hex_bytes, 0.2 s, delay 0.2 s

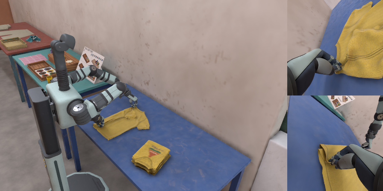R -326 1126 1436, -5 100 8, 19 -6 98, 0, tips 8 40 103, 18 37 104, 2 44 107, -11 38 102. L -71 1123 1709, 2 100 -4, -97 3 23, 0, tips 12 -34 104, 18 -41 105, 3 -40 105, -10 -38 102. Base. Camera 1151, 1 51 86, 100 -2 0

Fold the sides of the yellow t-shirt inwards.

81B7E97F8800800800FFF8008008008008008008008008008008008007E48018028028007B3FFF800800800800800800800800800800800800800800800
